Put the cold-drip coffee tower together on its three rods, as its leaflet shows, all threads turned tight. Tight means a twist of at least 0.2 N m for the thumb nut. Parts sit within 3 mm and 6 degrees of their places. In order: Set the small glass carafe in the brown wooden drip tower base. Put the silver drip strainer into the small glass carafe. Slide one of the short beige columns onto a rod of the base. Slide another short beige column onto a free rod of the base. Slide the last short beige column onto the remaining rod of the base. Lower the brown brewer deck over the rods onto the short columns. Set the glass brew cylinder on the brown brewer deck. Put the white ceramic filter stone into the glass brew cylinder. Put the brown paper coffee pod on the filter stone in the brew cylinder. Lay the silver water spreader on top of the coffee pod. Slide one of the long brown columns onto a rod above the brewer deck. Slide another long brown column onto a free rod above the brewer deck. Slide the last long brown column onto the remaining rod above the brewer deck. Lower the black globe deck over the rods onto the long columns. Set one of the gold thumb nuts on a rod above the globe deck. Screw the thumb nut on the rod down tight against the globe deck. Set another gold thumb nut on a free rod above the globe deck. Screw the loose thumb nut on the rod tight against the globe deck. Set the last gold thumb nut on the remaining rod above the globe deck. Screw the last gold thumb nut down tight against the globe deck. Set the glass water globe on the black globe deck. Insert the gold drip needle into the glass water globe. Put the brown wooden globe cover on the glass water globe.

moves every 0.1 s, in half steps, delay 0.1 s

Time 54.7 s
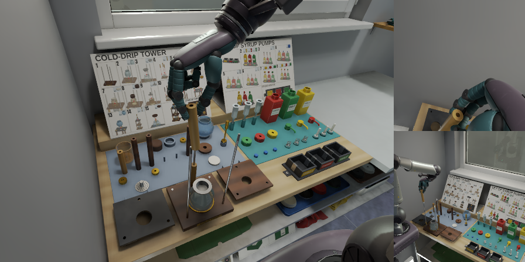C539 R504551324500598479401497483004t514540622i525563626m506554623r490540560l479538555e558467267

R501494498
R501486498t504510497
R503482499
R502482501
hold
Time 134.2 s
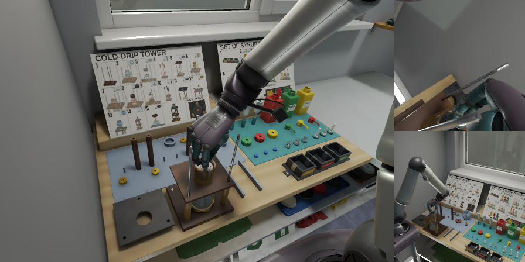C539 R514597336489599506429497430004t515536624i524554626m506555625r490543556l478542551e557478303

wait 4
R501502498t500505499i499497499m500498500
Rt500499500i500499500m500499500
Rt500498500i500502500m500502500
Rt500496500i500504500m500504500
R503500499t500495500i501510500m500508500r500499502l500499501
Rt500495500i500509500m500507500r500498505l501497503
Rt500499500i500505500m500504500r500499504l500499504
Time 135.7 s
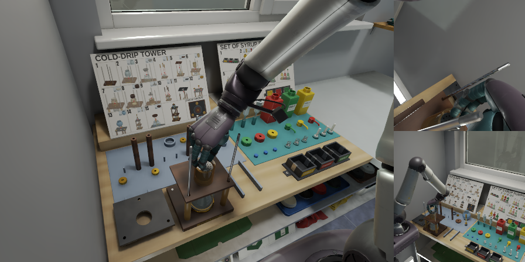C539 R514597336489599506429497430018t515530624i524563626m506563625r490540563l478540557e557478303

Rr500500502l500500501
hold
Rr500500502
R501488498t500488500i500512500m500512500l501499501
R501468498
R500440500498502499500i500510500m500510500
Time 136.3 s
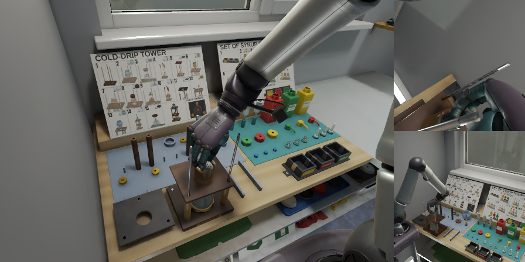C539 R514597336489599506429497430023t515528624i524566626m506566625r490540566l478540558e557478303

R500414504499506497500r500501500l500499501
R497396514497510496500
R495388529496512498500
R491394551496512498500
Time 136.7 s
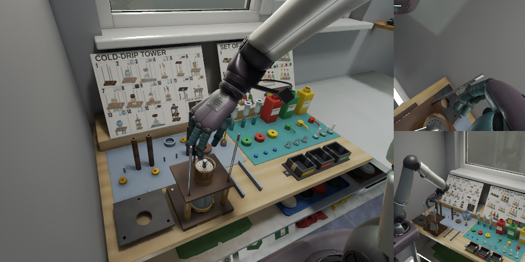C539 R513583337490599506427497432042t515519624i524576626m506575625r490540566l479539560e557474294

R486408575496514498500
R481432595496514498500
R478458609496514498500
R476484617496512498500e481542586
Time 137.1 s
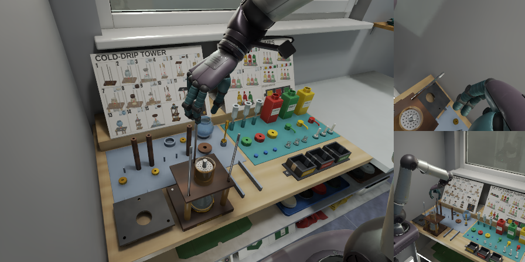C539 R511568347492600505422497437042t515519624i524576626m506576625r490540566l478539560e557473293

R476506619497512496500
R476530615497512496500
R478554605497514496500
R482576591496514498500
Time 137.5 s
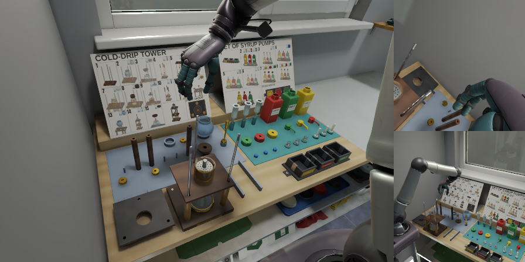C539 R507566370494600502417496444042t515519624i524576626m506576625r490540566l478539560e553482310

R487594574498514499500
R490606553498512499500
R494608535499512497500
R497600521499510497500
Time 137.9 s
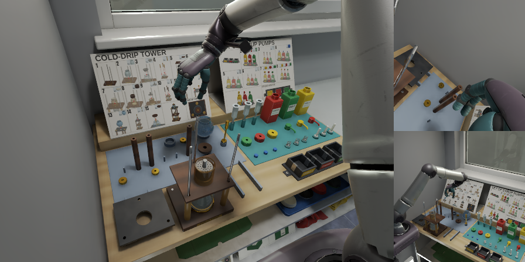C539 R504582385496600500413496451042t515519624i524576626m506576625r490540566l478539560e551495324

R499586511498510499500
R500566504500508500500
R500548500500506500500
R500528500
